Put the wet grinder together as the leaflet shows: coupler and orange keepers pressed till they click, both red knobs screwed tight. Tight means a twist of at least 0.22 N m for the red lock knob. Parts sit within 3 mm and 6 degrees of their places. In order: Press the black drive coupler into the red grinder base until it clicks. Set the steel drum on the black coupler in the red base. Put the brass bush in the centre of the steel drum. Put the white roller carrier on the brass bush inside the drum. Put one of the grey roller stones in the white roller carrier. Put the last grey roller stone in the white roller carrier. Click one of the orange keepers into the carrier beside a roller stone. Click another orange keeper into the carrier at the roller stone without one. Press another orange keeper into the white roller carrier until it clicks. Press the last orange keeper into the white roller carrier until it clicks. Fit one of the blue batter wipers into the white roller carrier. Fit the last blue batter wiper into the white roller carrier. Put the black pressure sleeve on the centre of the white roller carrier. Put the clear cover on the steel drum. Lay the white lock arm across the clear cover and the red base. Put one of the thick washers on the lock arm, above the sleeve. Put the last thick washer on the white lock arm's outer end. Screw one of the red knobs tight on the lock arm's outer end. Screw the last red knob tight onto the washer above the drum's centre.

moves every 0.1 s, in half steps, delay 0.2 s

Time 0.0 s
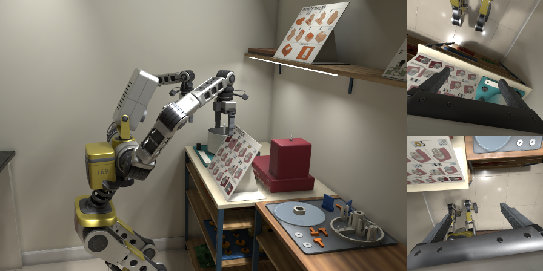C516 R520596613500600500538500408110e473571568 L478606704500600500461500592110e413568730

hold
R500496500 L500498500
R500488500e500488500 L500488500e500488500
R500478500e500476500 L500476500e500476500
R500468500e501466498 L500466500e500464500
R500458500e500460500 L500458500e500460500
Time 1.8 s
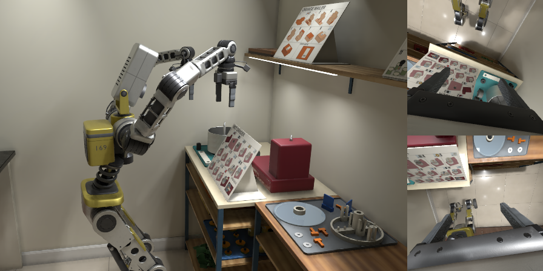C516 R520565613500600500538500408110e473542569 L478575704500600500461500592110e413538730

R500460500e501458498 L500460500e500458500
R500460500e501458498 L500460500e500458500
R500460500e500458500 L500458500e500458500
R500458500e500458500 L500458500e500458500
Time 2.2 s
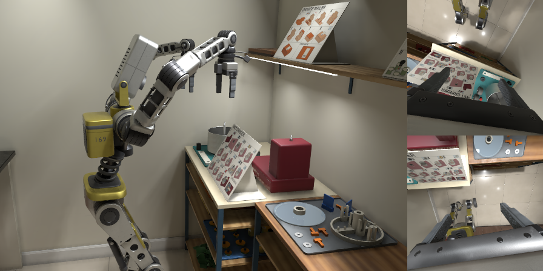C516 R520556613500600500538500408110e473533568 L478566704500600500461500592110e413529730

R500460500e500458500 L500460500e500458500
R500466500e499460496 L500468500e499460502
R500476500e501468492 L500478500e499466504
R500488500e500482494 L500488500
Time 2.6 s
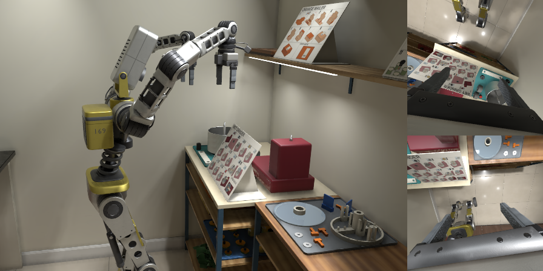C516 R520548613500600500538500408110e473524568 L478558704500600500462500592110e413520730

hold
hold
hold
hold
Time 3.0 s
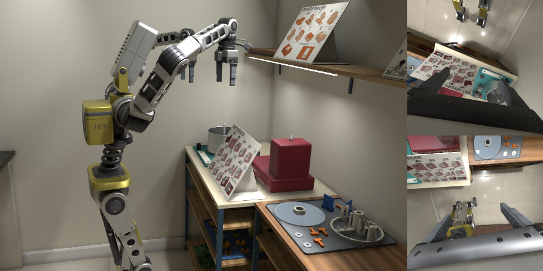C516 R520547613500600500538500408110e473522567 L478557704500600500461500592110e412518730

hold
L501500498
L499502496497498501500
L498504493495494502500
L499506491492492504500
L498508489490490505500
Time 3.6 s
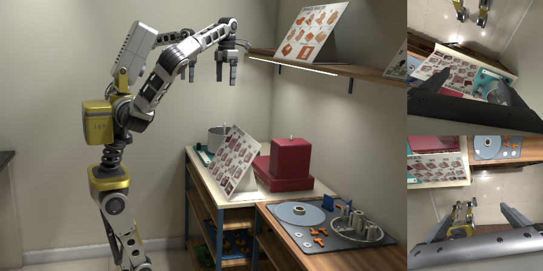C516 R520546613500600500538500408110e473522567 L478557703500600499460501592110e413518730

L498508487487488506500
L498508482486486508500
L497508480484484509500
L496510475483482511500
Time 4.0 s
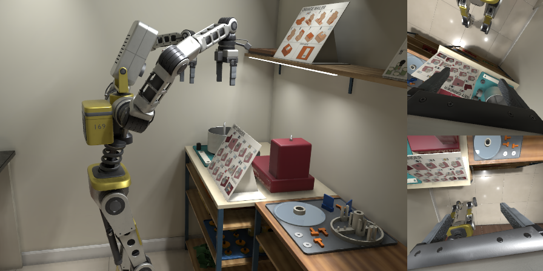C516 R520546613500600500538500408110e473522567 L477559701496600491453506588110e414519731

L495510473480478514500e512516515
L494510470477476515500e515518518
L494508470476474519500e513518517
L493504468475472523500e514516514
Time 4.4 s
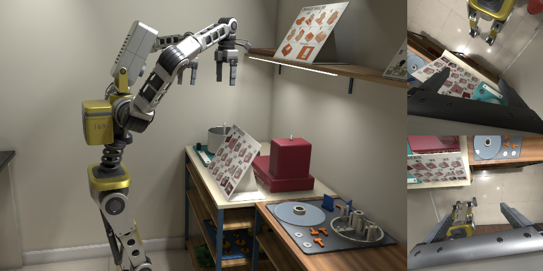C516 R520546613500600500538500408110e473522568 L476561695490597476440513579110e416522734

L493502466475470527500e513518516
L494500464475468529500e515520516
L494496464473466533500e515522518
L494490464471466538500e515524518
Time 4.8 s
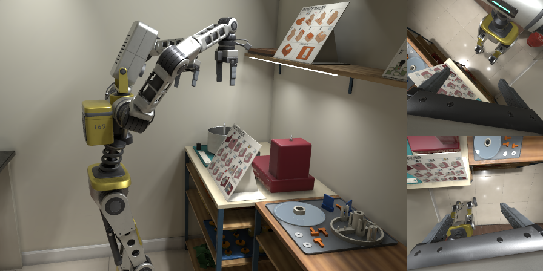C516 R520546613500600500538500408110e473522568 L475562688480588457422513561110e419526737

L494486464472466543500e515524518
L497482467472466547500e514526520
L500476470471466551500e514528520
L503470475471466557500e514530520
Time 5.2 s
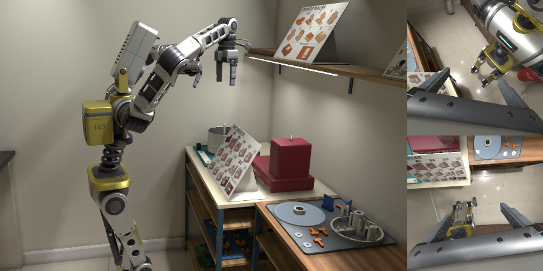C516 R520546613500600500538500408110e473522568 L474559680471570434408498538110e422531741

L506466479470468564500e513534522
L510462484471470568500e515536523
L515458493471474574500
L521454501469478578500
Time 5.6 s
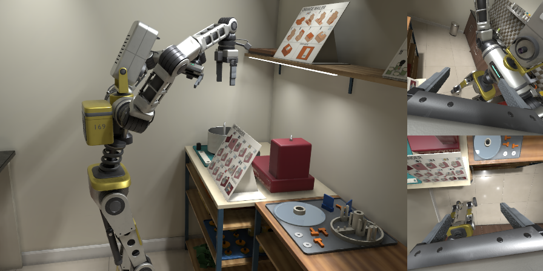C516 R520546613500600500538500408110e473522568 L475553675466539414409463519110e425538745

L526452510468482582500
L532452518467488586500
L537452526466494588500e509546522
L542454537463500591500
